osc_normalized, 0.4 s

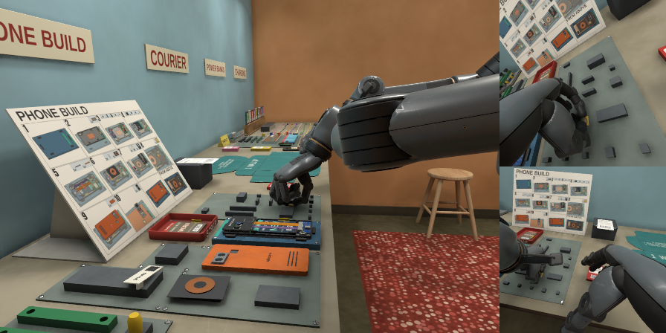R 455 -327 910, 4 52 -85, 100 -8 0, 96, tips 17 -13 122, 29 106 123, 6 107 125, -18 107 121. L 528 -177 805, 0 -1 -100, -92 -38 1, 0, tips 16 -35 107, 25 -57 109, 6 -44 67, -13 -41 59. Base. Camera 404 633 1083, 26 -94 -21, -97 -26 -3

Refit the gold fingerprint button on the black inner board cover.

[0.000, 0.000, 0.000, 0.000, 0.000, 0.000, -1.00, 0.000, 0.000, 0.000, 0.000, 0.000, 0.000, 0.000, 0.000, 0.000, 0.000, 0.000, 0.000, -0.002, 0.000, 0.078, 0.000, 0.000, 0.000, 1.00, 0.000, 0.000, 0.000, 0.000, 0.000, 0.000, 0.000, -0.007, -0.013, -0.001, -0.006, -0.006, 0.000, 0.000, 0.000]
